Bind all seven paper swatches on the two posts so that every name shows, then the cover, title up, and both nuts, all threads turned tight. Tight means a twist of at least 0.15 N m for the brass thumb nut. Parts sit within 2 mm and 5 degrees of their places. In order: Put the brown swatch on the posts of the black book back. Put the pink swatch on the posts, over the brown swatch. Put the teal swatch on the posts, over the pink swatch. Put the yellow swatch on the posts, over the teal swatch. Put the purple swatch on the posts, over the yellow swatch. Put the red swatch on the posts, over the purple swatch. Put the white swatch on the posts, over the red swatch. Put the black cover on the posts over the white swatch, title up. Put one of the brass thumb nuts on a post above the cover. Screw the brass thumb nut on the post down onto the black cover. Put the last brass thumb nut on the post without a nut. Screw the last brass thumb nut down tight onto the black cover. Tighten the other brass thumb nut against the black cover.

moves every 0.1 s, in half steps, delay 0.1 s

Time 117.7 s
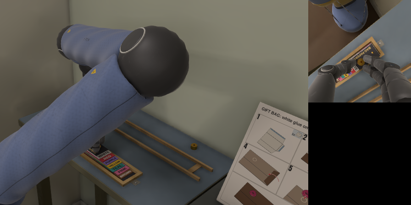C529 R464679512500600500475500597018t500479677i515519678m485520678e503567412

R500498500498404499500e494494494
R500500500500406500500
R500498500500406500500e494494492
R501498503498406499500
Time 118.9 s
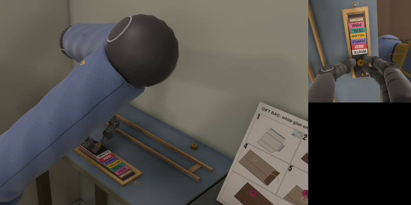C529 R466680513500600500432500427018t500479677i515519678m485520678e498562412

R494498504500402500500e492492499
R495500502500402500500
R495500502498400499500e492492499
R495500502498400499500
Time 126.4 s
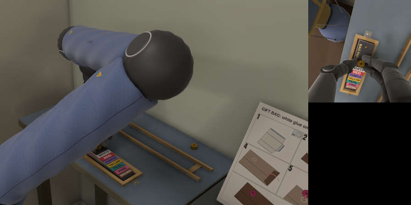C529 R464681513500600500550500587014t500482677i515516678m485522678e505569414

Rm500501500
Rt500498500i500502500m500498500
R498498499500498500500m500497500
R498498499500472500500e498498495
R498496499498434499500i500501500
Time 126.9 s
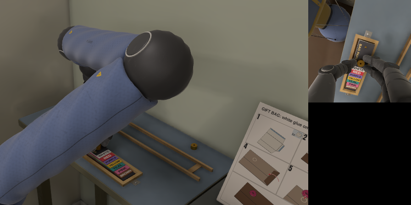C529 R464681513500600500547500588018t500479677i515519678m485521678e505569413

R498496499498412499500e494494494
R500496500500406500500
R501496498500404500500e495496490
R500496500498402499500
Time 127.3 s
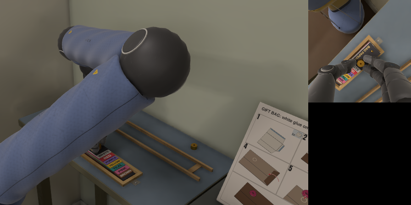C529 R465680513500600500485500599018t500479677i515519678m485520678e504567412

R499496502498404499500e493492496
R499498502500404500500
R500496500500404500500e494494492
R500496500498404499500
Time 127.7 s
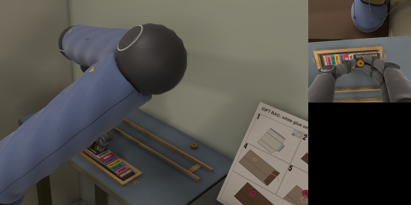C529 R465680513500600500425500566018t500479677i515519678m485520678e502566411

R499498502498402499500e494492498
R501500503500404500500
R501498503500404500500e493494496
R499498504498406499500
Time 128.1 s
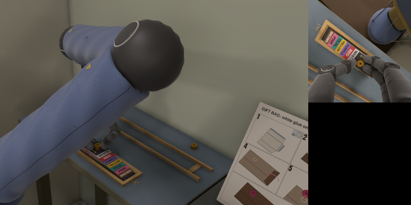C529 R466680513500600500400500500018t500479677i515519678m485520678e501564411

R496496505498404499500e492492499
R497498503500404500500
R497498501500404500500e493494496
R497498503500404500500
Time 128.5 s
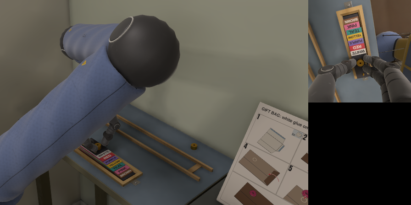C529 R466680513500600500424500435018t500479677i515519678m485520678e499562412

R496496505500404500500e491492501
R496498505498404499500
R495498502498402499500e492492499
R495498502500400500500
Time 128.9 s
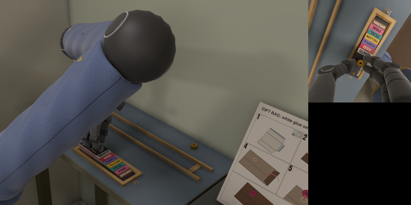C529 R466680514500600500484500401018t500479677i515519678m485520678e496560413

R496498501500400500500e491492495
R494498500500400500500
R493498502500400500500e491490497
R496498501500400500500
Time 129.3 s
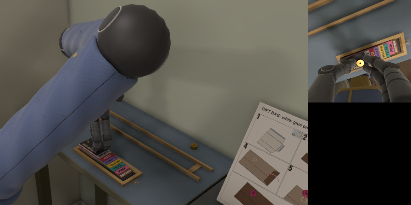C529 R465680514500600500555500417018t500479677i515519678m485520678e494558412

R494498500498400499500
R494498498498398499500e491492497
R496498501500400500500
R496498499500402500500e492494493
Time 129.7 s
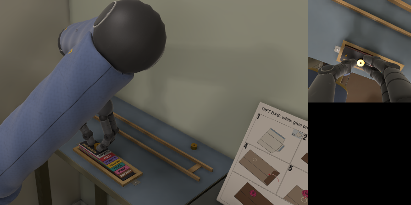C529 R464680514500600500597500476018t500479677i515519678m485520678e492556412

R494500498500404500500
R494500498498404499500e491492495
R497500497498412499500
R498498499500448500500
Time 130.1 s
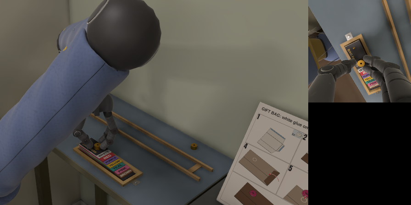C529 R464680513500600500589500545018t500479677i515519678m485520678e490554412

R497498501500482500500
hold
hold
Rt500506500i500495500m500495500
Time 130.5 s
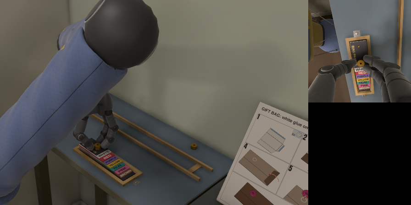C529 R464681513500600500581500558018t500479677i515519678m485520678e490554412

hold
Rt500506500i500495500m500499500
Rt500500499i500495500
Rt500500499i500495500
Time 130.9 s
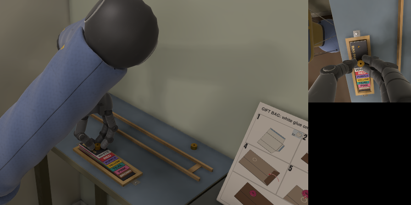C529 R464680513500600500581500558011t500483678i515515678m485519679e490554412

Ri500498500
Rt500506499i500499499m500496499
Rt500507498
R498498499500508500500i500499499
R497498501500544500500i500498499e504502499
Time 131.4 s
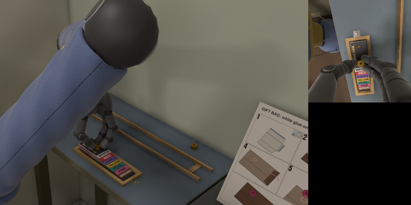C529 R464680513500600500582500558010t500484677i515514678m485519679e490554412

R497498503500578500500m500495499
R499498504500592500500i500497499e512510502
R499498504500596500500m500494498
R499498504501598498500t500506498e513510500
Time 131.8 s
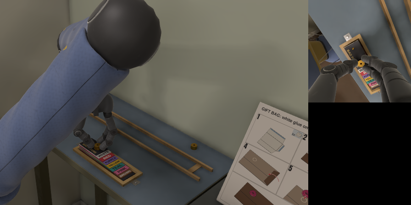C529 R464680514500600500600500506010t500484677i515513678m485519679e492555413

R499498504503596499500
R501496503503596499500e511510498
R502498501500600500500i500497499
R501498503500602500500e513512500
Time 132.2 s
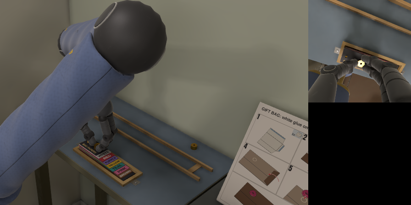C529 R465680514500600500579500439009t500484677i515513678m485519679e494557413

R499498502500600500500
R500496500501602498500e512512496
R501498498501602498500e512510496
R501498498503600499500
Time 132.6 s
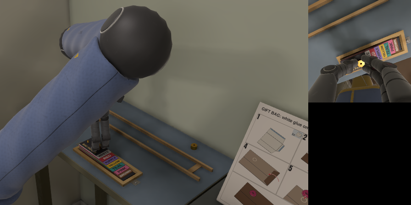C529 R465680514500600500517500401009t500484677i515513678m485519679e496560413

R500498500502598501500e513512494
R501498498500598500500
R499498497500598500500
R499498497500598500500e512512496
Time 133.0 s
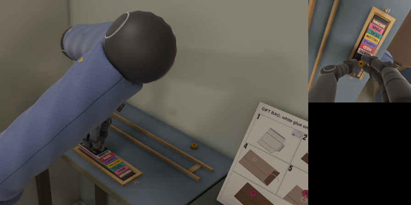C529 R466680514500600500447500415009t500484677i515513678m485519679e499562412

R496498499500596500500
R496498499501596498500e507508498
R497498497501598498500
R497498497500596500500e510512495
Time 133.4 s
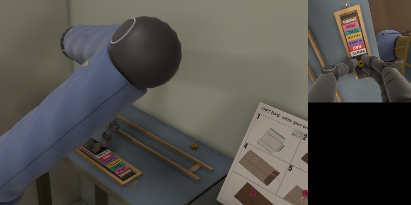C529 R466681513500600500404500471009t500484677i515513678m485519679e500564412

R496498499502594501500
R494498500502596501500e510510497
R494496498500598500500
R494496500500596500500
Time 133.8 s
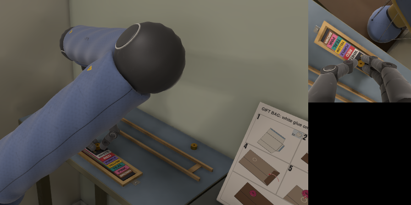C529 R466680513500600500408500540009t500484677i515513678m485518679e502565412

R494498500500596500500e509512499
R494498500500596500500
R494498500501596498500e509508499
R495498502503596499500
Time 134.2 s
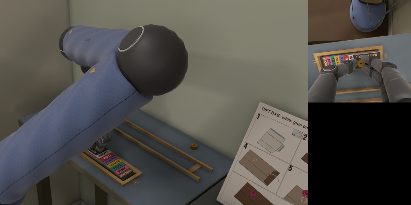C529 R465680512500600500456500590009t500484677i515513678m485518679e503567412

R495498502502596501500e509510499
R495498502500596500500
R495496502500596500500e508508503
R495498502500578500500
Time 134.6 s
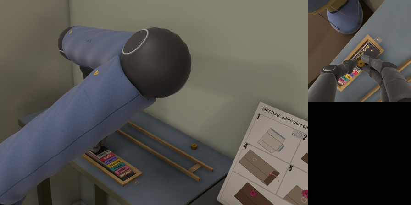C529 R464681513500600500525500597009t500484677i515513678m485519679e505568414

R497498501502542501500
R497498501
hold
hold
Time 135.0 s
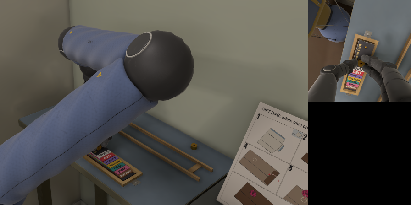C529 R464681513500600500550500586009t500484677i515513678m485519679e506569413

Rt500503499i500498499m500497499
Rt500501500i500499500m500499500
Rt500499500i500501500m500501500
Rt500497500i500503500m500503500
Rt500496500i500504500m500504500
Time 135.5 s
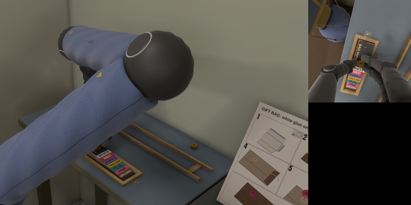C529 R464680513500600500550500587011t500483677i515514678m485520679e506569413

Ri500504500
Ri500504500m500501500
Rt500499499m500498499
R497498501498484499500m500497499
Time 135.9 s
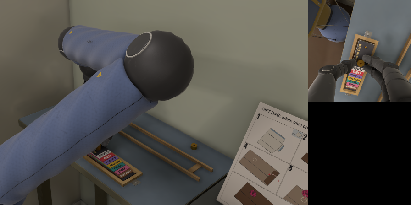C529 R464680513500600500550500587019t500479677i515518678m485523679e506569413

R498496499498446499500i500501500e493494496
R498496499498416499500
R499496497500404500500e493494489
R500496500500404500500
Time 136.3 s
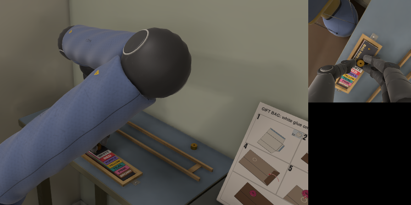C529 R464680513500600500509500600018t500479676i515519678m485520678e504568413

R500496500500404500500e494494492
R500496500498404499500
R500496500498404499500e494494494
R501498503500404500500
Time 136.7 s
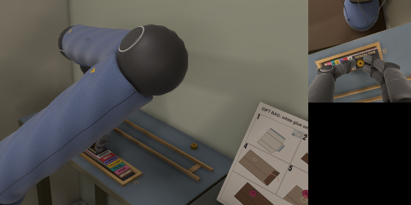C529 R465680513500600500442500581018t500479676i515519678m485520678e502566412

R501498503500402500500e496494494
R499498502498404499500
R499496502498406499500e492492497
R499498502498404499500
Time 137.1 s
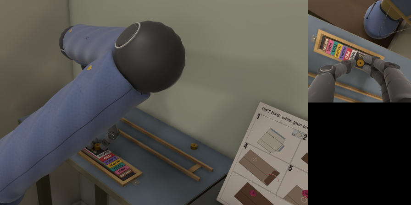C529 R465680513500600500403500524018t500479676i515519678m485520678e501564412

R499498502500404500500e493494496
R499498504500402500500
R499498504500404500500e494494498
R497498503498404499500
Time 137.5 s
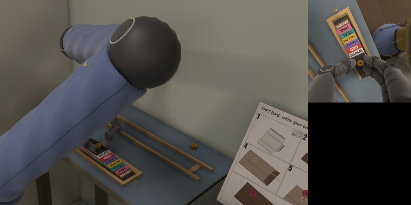C529 R466680513500600500411500455018t500479676i515519678m485520678e499562412

R497498503498404499500e492492499
R496498505500402500500
R494496504500404500500e492494497
R495498502500404500500
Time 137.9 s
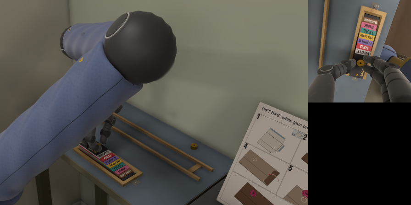C529 R466680514500600500462500407018t500479676i515519678m485520678e497560412

R495498502498404499500e492492499
R496498501498402499500
R495498502500400500500e491490497
R496498501500400500500
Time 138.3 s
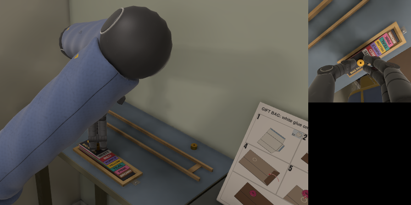C529 R465680514500600500532500405018t500479676i515519678m485520678e495558413

R494498500500400500500e491492497
R494498500498400499500
R494498500498400499500e491492497
R494498500498400499500
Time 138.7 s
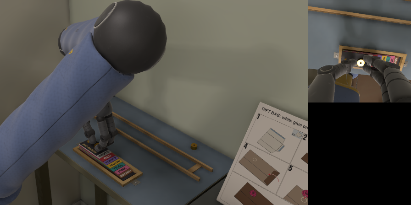C529 R464680514500600500588500452018t500479676i515519678m485520678e492556413

R496498499499402502500e494494494
R496500499499404502500
R497500497500404500500e493496496
R497500497498404499500
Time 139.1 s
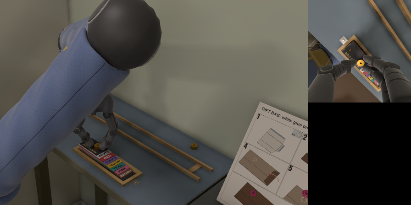C529 R464680514500600500598500522018t500479676i515519678m485520678e490554412

R496498499498432499500
R496498501500470500500
hold
hold
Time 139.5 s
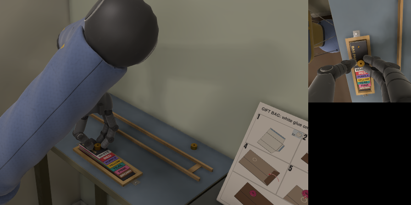C529 R464680513500600500582500558018t500479676i515519678m485520678e490554412

Rt500504500i500495500m500495500
hold
Rt500504500i500495500m500500499
Rt500504500i500495500m500502500
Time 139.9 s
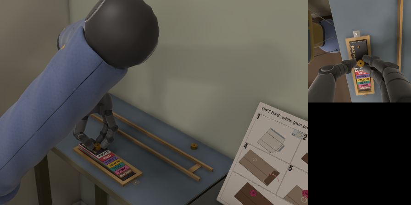C529 R464680513500600500582500558012t500482676i515516678m485518678e490554412

Rt500499500i500495500
Rt500499500i500495500
Rt500502499i500499499m500498499
Rt500506499i500499499m500497499
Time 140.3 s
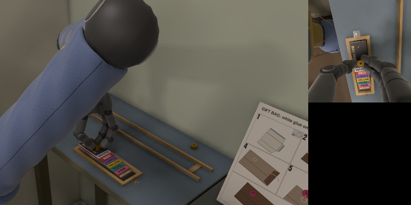C529 R464680513500600500582500557012t500482677i515512679m485520678e490554412

R497498501500512500500t500505499i500500499e499500497
R499498502500548500500
R499498504501580498500i500498499e510508501
R499498504501596498500t500503499m500497499
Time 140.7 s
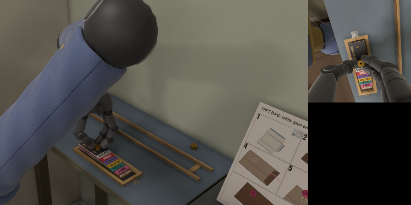C529 R464680514500600500593500538009t500484677i515513678m485519678e490554412

R499498504500600500500i500497499e513510500
R499500504502600501500t500504498m500496499
R499498502503598499500t500505498e513512498
R501498503501600498500
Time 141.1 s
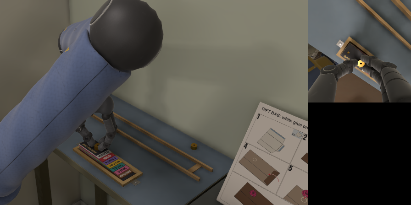C529 R464680514500600500594500467008t500484676i515512678m485519678e493556413

R501498503500600500500m500496499e513512500
R499500502502598501500
R500498500502596501500e512512496
R501498498500598500500
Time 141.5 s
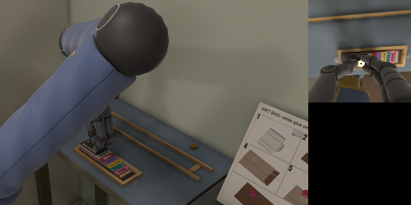C529 R465680515500600500548500412008t500485676i515512678m485519678e495559413

R501498498501600498500
R500498500501598498500e511512498
R500498500500598500500
R499498497500598500500e510510497
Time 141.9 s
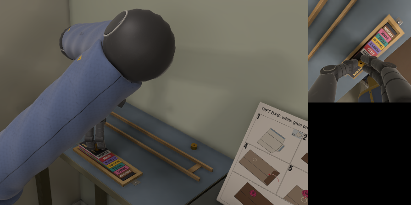C529 R466680514500600500477500403008t500485676i515512678m485519678e498561413

R499500497500598500500
R497498497501600498500e510510495
R498498499501598498500
R496498499501598498500e510510495
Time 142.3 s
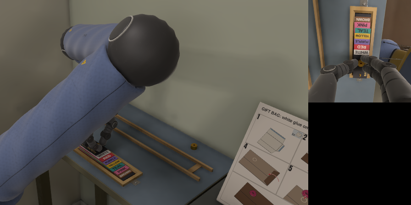C529 R466680513500600500418500442008t500485676i515512678m485519678e499563412

R496500499502598501500
R496498499502598501500e510510495
R496498499500598500500
R494498500500598500500e509510499
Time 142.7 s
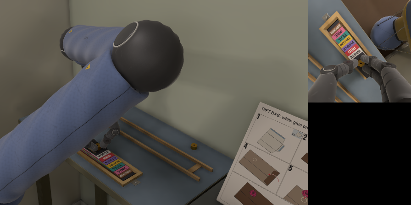C529 R466680513500600500401500511008t500485676i515512678m485519678e501564412

R494500500502600501500
R494498500503600499500e510512497
R496498501501596498500
R493498502500596500500e508508501
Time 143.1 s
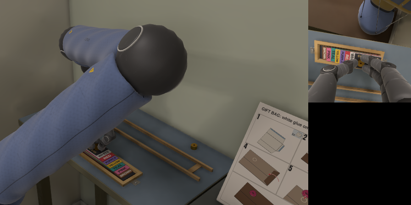C529 R465680512500600500433500574007t500485676i515511678m485518678e503566412

R495500502502596501500
R495498502502598501500e509510499
R495498502502600501500
R495498502500598500500e510510501
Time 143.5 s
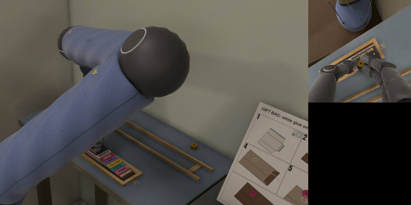C529 R464680513500600500497500600007t500485676i515511678m485518678e504568413

R495500502500594500500
R497500503501562498500
hold
R497498501500504500500
